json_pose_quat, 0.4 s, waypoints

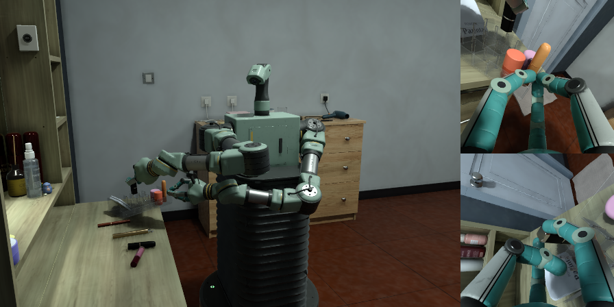R 93 -530 116, -81 -47 -36, 33 14 -93, 25, tips 0 28 102, 18 7 147, -12 9 147. L 100 -387 45, -64 -75 -13, -48 27 83, 2, tips 0 7 146, 10 -5 148, -8 -4 148. Camera 1462 -541 488, -94 26 -21, 27 96 -1
{"right": {"position": [0.093, -0.530, 0.116], "rotation": [0.270, -0.425, -0.705, 0.499], "gripper": 0.025, "thumb": [0.000, 0.028, 0.102], "index": [0.018, 0.007, 0.147], "middle": [-0.012, 0.009, 0.147]}, "left": {"position": [0.100, -0.387, 0.045], "rotation": [0.659, 0.603, -0.448, -0.045], "gripper": 0.002, "thumb": [0.000, 0.007, 0.146], "index": [0.010, -0.005, 0.148], "middle": [-0.008, -0.004, 0.148]}}

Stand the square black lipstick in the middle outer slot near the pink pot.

{"right": {"position": [0.093, -0.530, 0.110], "gripper": 0.010, "index": [0.005, 0.006, 0.143], "middle": [0.001, 0.006, 0.141]}, "left": {"rotation": [0.659, 0.603, -0.447, -0.044], "gripper": 0.000, "thumb": [0.000, 0.003, 0.144], "index": [-0.002, 0.002, 0.142], "middle": [0.000, -0.005, 0.145]}}
